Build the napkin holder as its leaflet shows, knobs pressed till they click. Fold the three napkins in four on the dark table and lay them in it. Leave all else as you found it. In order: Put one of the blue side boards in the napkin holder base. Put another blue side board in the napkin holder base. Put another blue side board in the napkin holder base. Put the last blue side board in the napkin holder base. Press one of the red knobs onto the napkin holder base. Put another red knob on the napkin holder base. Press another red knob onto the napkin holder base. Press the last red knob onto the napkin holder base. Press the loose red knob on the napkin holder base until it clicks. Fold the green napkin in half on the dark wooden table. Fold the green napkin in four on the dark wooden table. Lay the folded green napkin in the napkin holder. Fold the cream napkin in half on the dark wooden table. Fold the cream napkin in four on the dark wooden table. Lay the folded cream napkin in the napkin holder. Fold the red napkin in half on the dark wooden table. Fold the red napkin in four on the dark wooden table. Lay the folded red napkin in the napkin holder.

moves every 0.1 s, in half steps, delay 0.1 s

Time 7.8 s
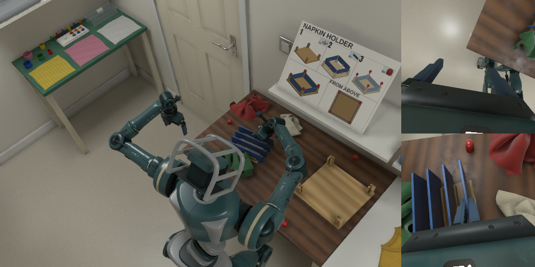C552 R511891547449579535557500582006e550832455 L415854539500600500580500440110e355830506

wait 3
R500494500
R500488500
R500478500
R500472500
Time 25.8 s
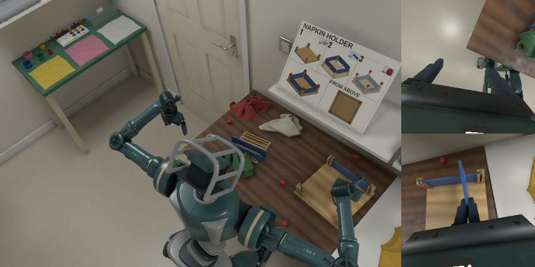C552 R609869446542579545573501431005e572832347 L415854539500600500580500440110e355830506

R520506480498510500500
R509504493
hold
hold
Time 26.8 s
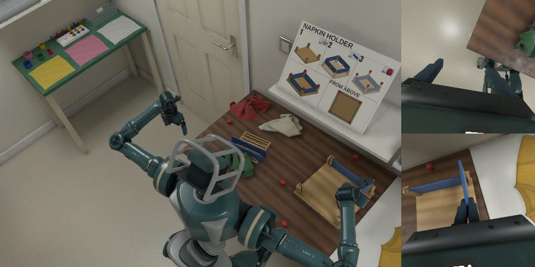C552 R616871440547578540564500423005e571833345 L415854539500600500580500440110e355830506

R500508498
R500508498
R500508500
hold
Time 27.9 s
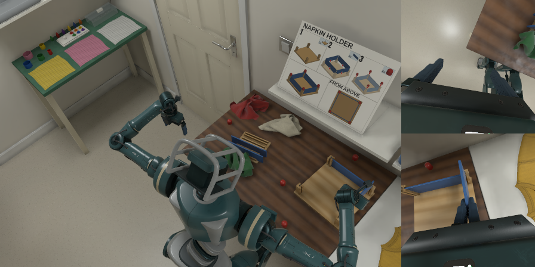C552 R616873439548578541564500423005e570834344 L415854539500600500580500440110e355830506

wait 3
R500502500
R500504498
R500508498
R500510500
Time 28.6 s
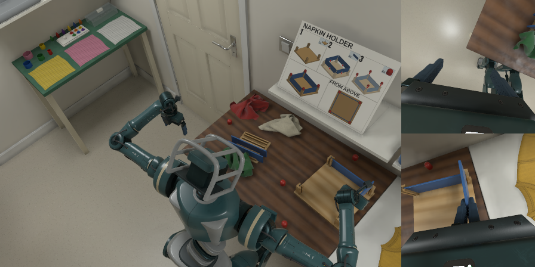C552 R616874439548578541564500423005e570834344 L415854539500600500580500440110e355830506

R500510500500502500500
R500510500
R500506500
R500504500
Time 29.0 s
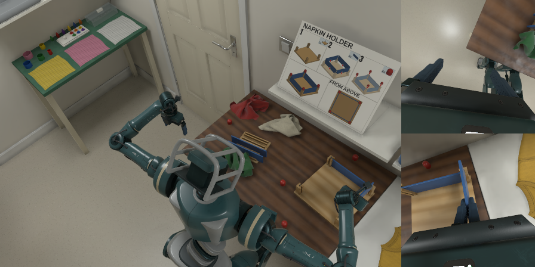C552 R616876439548578540564500423005e570834344 L415854539500600500580500440110e355830506

hold
R500502500
hold
hold
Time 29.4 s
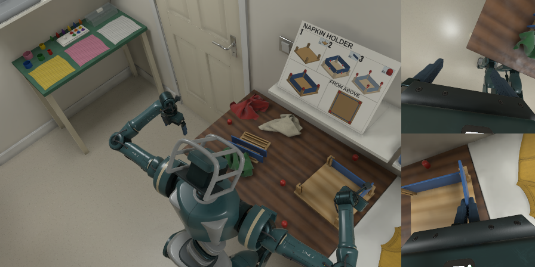C552 R616877439548578540564501423005e570834344 L415854539500600500580500440110e355830506

hold
R500502500
R500504500
R500510500
R500514500
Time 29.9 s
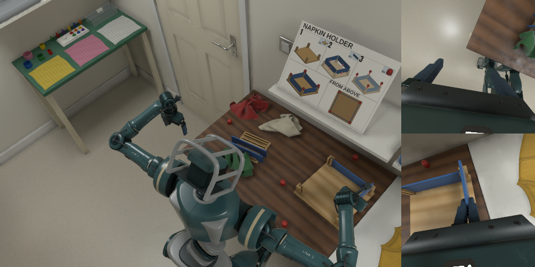C552 R616877439548578540564501423005e570834344 L415854539500600500580500440110e355830506

R500520500
R500522498
R500524498500498500500
R500522498
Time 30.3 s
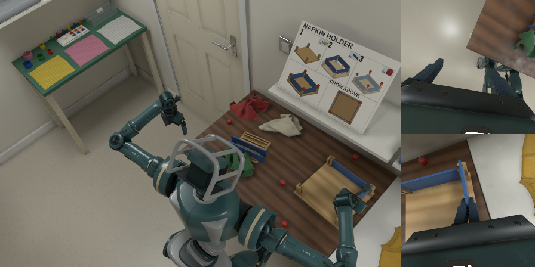C552 R616881439548578540564501423005e570834344 L415854539500600500580500440110e355830506

R500522498
R500524498
R500520498
R500516498
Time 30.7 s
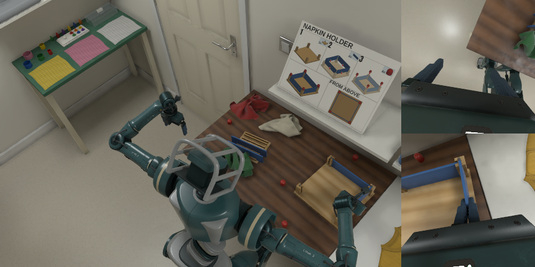C552 R616886439548578541564501423005e570834344 L415854539500600500580500440110e355830506

R500510498
R500508498
hold
hold
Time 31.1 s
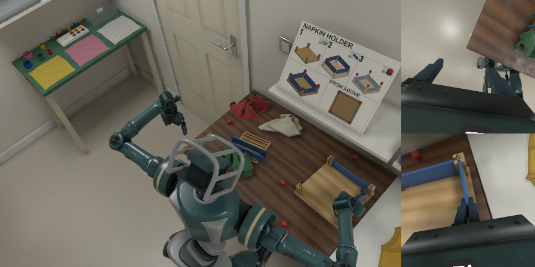C552 R616888439548578541564501423005e570834345 L415854539500600500580500440110e355830506

hold
R500500498500500500521
hold
hold
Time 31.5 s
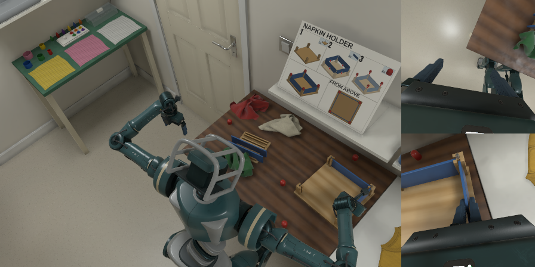C552 R616889439548578540564501423014e570834345 L415854539500600500580500440110e355830506

R500500502500498500500
hold
R500500500
hold
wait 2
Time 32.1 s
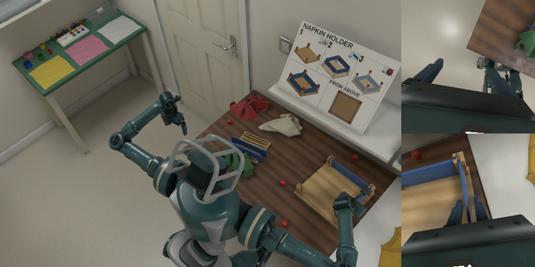C552 R616889439548578541564501424026e570834344 L415854539500600500580500440110e355830506

R500492500
R500484500
R500474502
R500466502
R498456502
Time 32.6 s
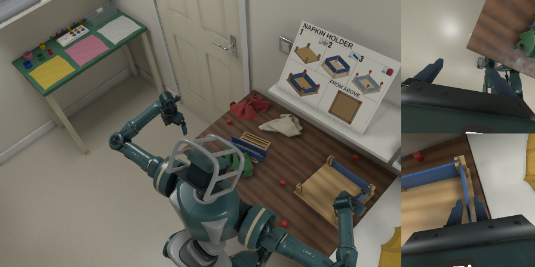C552 R616886439548578541564501424026e570834344 L415854539500600500580500440110e355830506

R492452505500498500500
R483458516500492500500
R473468527500486500500
R454480543500478500500
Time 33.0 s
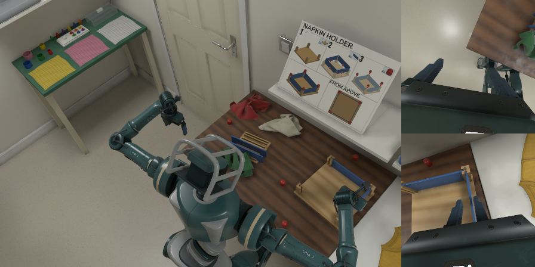C552 R614876441547578542566501425026e570834344 L415854539500600500580500440110e355830506

R441490554500472500500
R432498559500466500500
R428500563500464500500
R426500564500464500500
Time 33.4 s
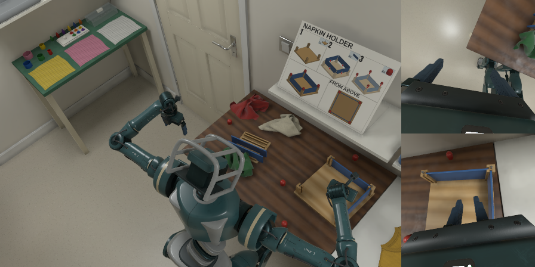C552 R604873450539578549578500437026e573831348 L415854539500600500580500440110e355830506

R426502564500464500500
R426502562500464500500e521476546
R426502564500464502500e521470554
R426500564500466500500
